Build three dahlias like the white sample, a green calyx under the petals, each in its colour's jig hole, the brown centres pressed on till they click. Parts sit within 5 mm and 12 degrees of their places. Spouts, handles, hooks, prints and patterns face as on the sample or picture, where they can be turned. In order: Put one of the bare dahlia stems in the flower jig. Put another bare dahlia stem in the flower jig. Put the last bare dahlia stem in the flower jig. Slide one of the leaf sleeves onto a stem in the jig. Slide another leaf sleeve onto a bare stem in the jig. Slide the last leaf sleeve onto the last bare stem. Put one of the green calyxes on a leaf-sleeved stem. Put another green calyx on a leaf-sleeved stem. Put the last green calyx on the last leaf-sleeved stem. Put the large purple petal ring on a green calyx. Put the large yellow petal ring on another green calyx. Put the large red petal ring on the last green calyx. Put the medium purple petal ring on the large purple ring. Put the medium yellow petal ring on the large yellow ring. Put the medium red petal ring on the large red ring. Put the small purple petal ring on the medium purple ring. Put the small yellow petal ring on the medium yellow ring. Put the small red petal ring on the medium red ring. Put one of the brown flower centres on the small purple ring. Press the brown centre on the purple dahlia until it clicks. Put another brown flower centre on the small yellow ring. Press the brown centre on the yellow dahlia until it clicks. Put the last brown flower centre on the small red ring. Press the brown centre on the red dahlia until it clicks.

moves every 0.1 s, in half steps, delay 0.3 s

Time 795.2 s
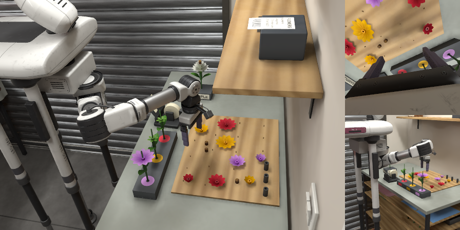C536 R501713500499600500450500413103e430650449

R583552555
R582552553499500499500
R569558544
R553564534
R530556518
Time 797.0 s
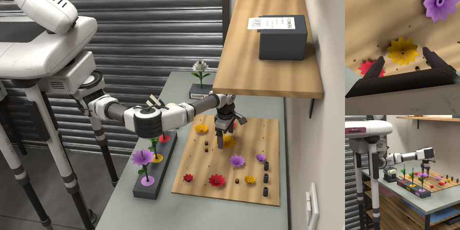C536 R532739520500600500449500414103e461665466

R500510500
R500508500500500500497
R500508500
R500506500
hold
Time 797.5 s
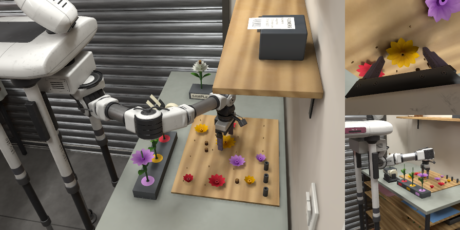C536 R532741520500600500449500414103e461666466

R500500500500500500497
hold
R499500499500500500497
hold
R500500500500500500497
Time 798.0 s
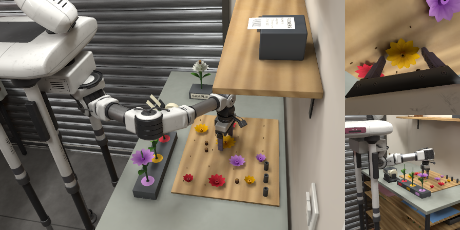C536 R532742520500600500449500414097e461667466

hold
R500500500500500500497
hold
R500500500500500500497
hold
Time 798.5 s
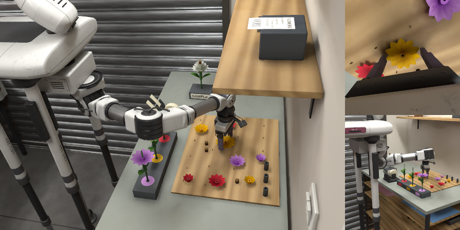C536 R532742520500600500449500414088e461667466

R500500500500500500497
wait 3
R500488500
R497474500
R490450496
R477432492
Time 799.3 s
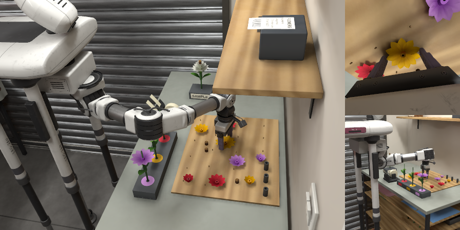C536 R532742520500600500449500414086e461667466

R453424485
R429430479
R415436474
R412438474
R412438474
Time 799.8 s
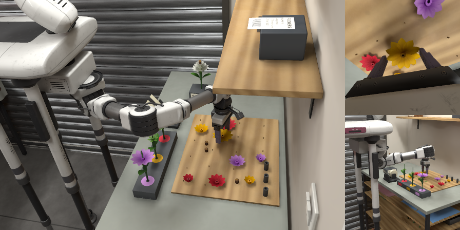C536 R525727518500600500449500414086e453657461

R412438474
R410440472e420484462
R410442472e421504461
R412444471e417502465
R410446472
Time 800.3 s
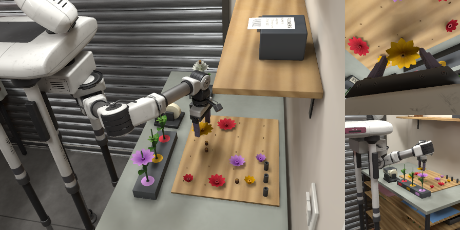C536 R503711512501600500449500414086e433648451

R407446472
R406448471
R405452470
R405458470e398500491
R410468472e395494500
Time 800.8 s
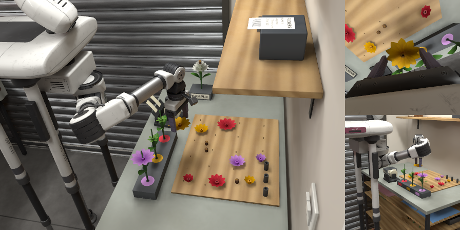C536 R480698505501600500449500414086e410647444

R423482476e410500502
R450502486e443510501
R477516495
R496516499
hold
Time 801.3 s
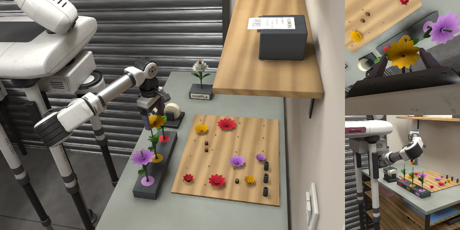C536 R458690499501600500449500414086e387648444

R500502500
hold
hold
R500502500
R500506500
R500510500
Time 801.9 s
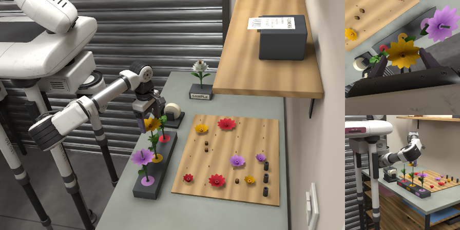C536 R457692498500600500449500414086e386649443

R500512500
R500512500
R500512500
R501512499
R501512499
